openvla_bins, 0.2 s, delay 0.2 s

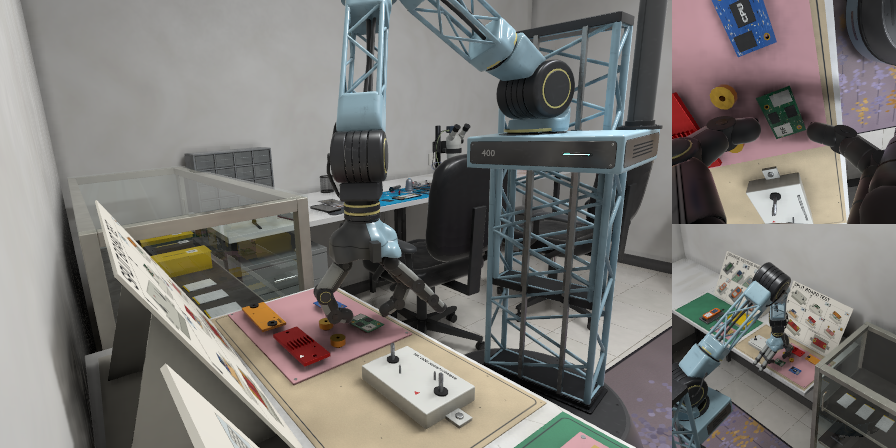R 53 162 727, 6 97 24, 96 -12 24, 48, tips 0 -37 158, 30 124 157, 0 34 160, -30 124 157. Camera 357, -6 -97 -24

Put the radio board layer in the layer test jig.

128 131 129 128 128 128 81 128 128 128 128 128 128 128 128 128 128 128 128
